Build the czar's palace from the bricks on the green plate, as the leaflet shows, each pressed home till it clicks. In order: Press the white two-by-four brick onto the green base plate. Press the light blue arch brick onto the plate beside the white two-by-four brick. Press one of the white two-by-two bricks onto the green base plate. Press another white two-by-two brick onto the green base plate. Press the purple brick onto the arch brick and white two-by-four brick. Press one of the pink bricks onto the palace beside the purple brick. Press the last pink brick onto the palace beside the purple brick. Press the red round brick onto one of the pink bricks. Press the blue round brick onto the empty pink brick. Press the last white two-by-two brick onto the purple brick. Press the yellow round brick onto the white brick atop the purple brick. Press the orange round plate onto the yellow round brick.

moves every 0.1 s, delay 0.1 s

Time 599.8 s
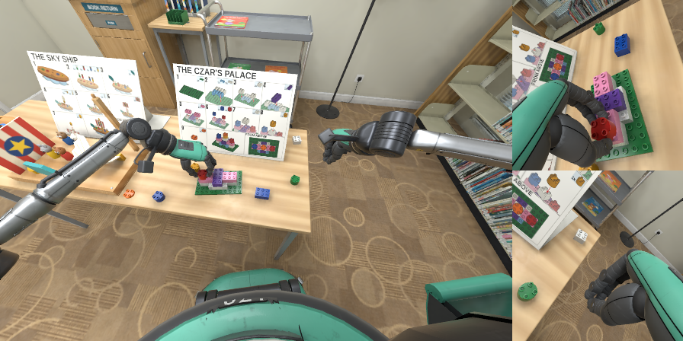C555 R557599329500600500502500600000t515541624i524550625m506550625r490541560l479540555e626533256 L459615329502600499404502473023t515475624i524437626m506437624r490457556l478458551e394571253

L500510500t505457479
L500509500
L500506500
L500502500
hold
L500502500
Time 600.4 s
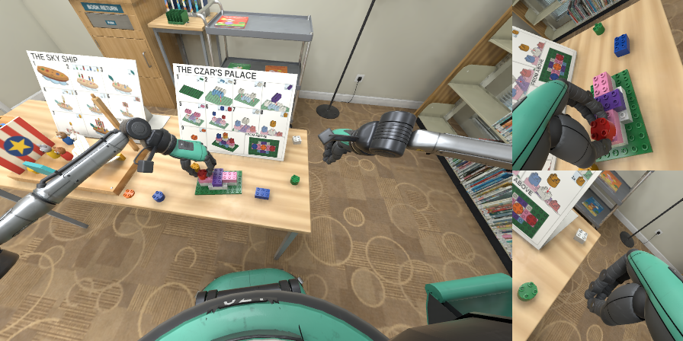C555 R558599329500600500502500600000t515541624i524550625m506550625r490541560l479540555e626533255 L459615329502600499404502473023t514474624i523437626m505437624r490457556l478458551e394571252

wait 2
L500501500t503477493i499513496m500510496
L500500500t501500500i500501500m500501500
L500499500t500501500i500499500m500499500
L500496499t500501500i499498500m500498500
L498484499t500501500i499498500m500498500
L494473498501498500500t500501500i499498500m500498500e490488498
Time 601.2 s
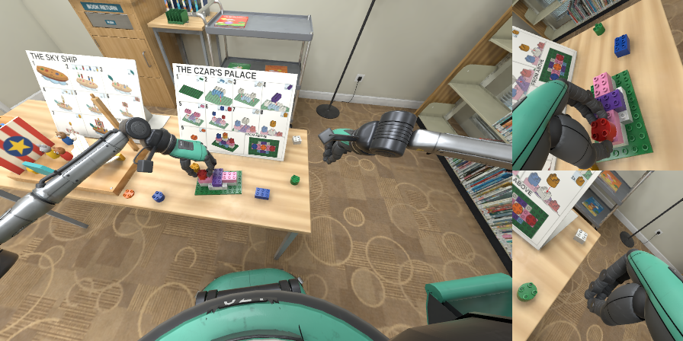C555 R558599329500600500502500600000t515541624i524550625m506550625r490541560l479540555e626533255 L459614328502600499404502473029t514477624i524434626m505434625r490457556l478458551e394570252

L476473490500495500500t500506499i500491499m500492500r500502503l501502502
L456480482500493500500t501510500i500487499m501486500r500503504l500501503
L444490477500491500500t501511500i501485499m501485500r500502506l501502506
L441500475500489501500r500500504l500501504
L444512476500489501500i500496500r500500503
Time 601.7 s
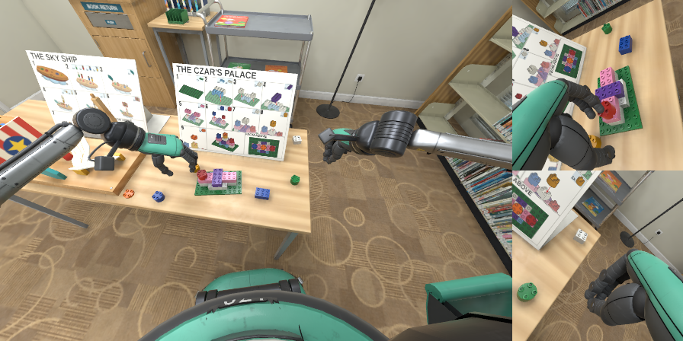C555 R558599329500600500502500600000t515541624i524550625m506550625r490541560l479540555e626533255 L440604321502600500407502462054t515488624i524419625m506419625r490460561l478460556e380558236

L451521479500491501500r500500502l500500502
L468526486499494501500r500500502
L484526493499496501500r500500502
L495517498r500500502l501500501
hold
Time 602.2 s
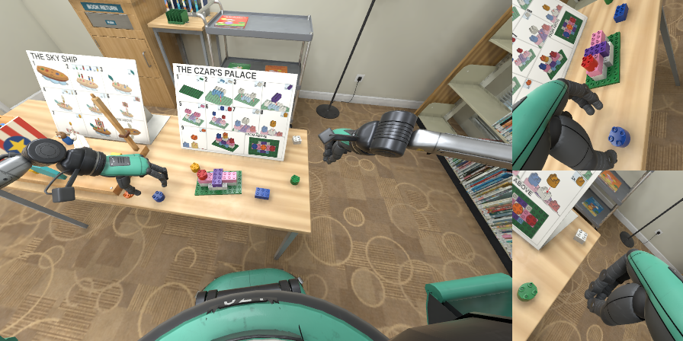C555 R558599329500600500502500600000t515541624i524550625m506550625r490541560l479540555e626533255 L422615313500600500413500451059t515490624i523417625m506417625r490460565l478460558e376551225

hold
Ll500501501
hold
L500500500
L500504500t500494500i500505500m500505500
L499510500500501500500
L499516500500502500500i500505500m500505500
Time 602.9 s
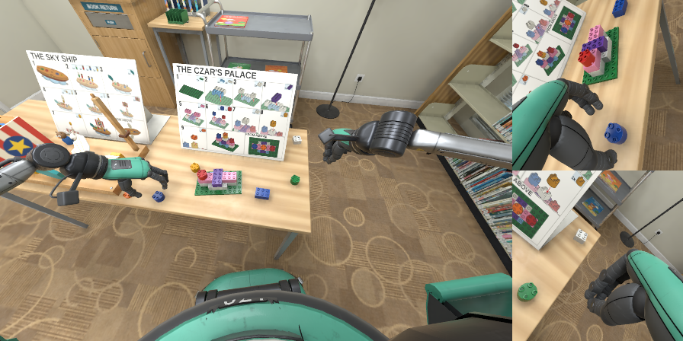C555 R558599329500600500502500600000t515541624i524550625m506550625r490541560l479540555e626533255 L422617313500600500413500451053t515487624i523419625m506419625r490460566l479461560e377552226

L500520500t500496500i500505500m500505500
L500520500t500496500i500505500m500505500
L500515500t500496500i500504500m500504500
L500508500t500496500i500504500m500504500
Lt500496500i500504500m500504500
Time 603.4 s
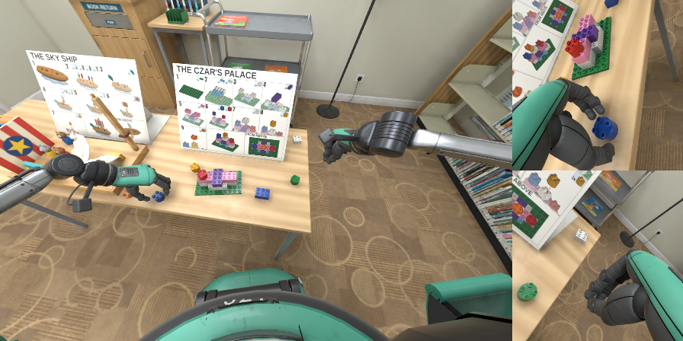C555 R558599329500600500502500600000t515541624i524550625m506550625r490541560l479540555e626533255 L422625313500600500412500452040t515481624i523427625m506426625r490460566l479461560e378557227

Lt500496500i500504500m500504500
Lt500496500i500504500m500504500
Lt500496500i500504500m500504500
Lt500496500i500504500m500504500
L500492500t500499500i500504500m500504500
